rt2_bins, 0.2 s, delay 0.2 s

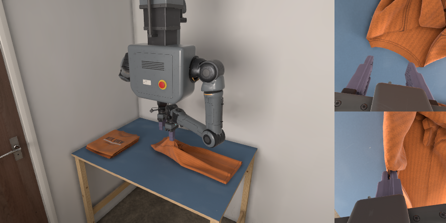R 169 54 172, 0 0 -100, 100 0 0, 2. L 363 260 130, 1 0 -100, -98 -18 -1, 60. Base. Camera -960 -652 892, 78 51 -37, 54 -84 -1

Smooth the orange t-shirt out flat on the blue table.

0 128 128 128 128 128 128 246 128 128 128 128 128 128 93 128 128 128
